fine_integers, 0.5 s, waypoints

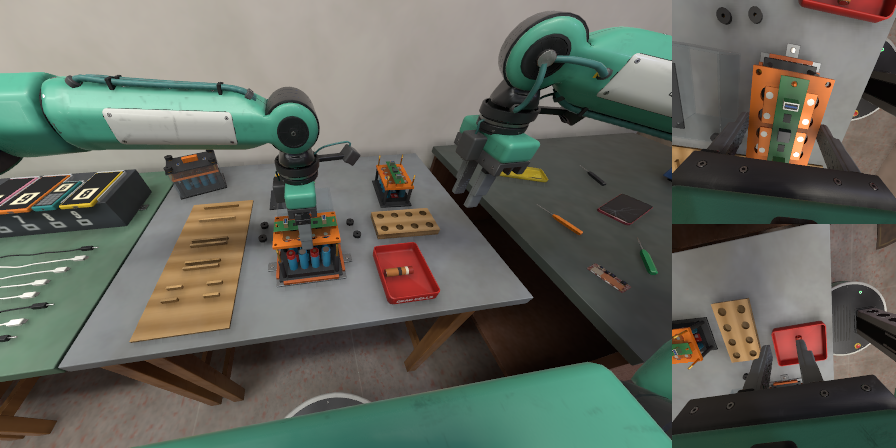R 429 -298 204, 0 0 -100, -100 0 0, 31. L 463 2 129, 0 0 -100, -100 1 0, 85. Base. Head -8 45. Camera 135 -13 456, 70 -10 -71, -14 -99 0
42930,-29761,20449,22234,-22135,-26,3109,46349,157,12937,-22144,22275,-46,8547,0,0,0,-1443,7793

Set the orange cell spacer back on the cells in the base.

42939,-29800,20436,22228,-22126,-14,3109,46348,107,11918,-22140,22278,-30,7556,3,4,3,-1415,7792
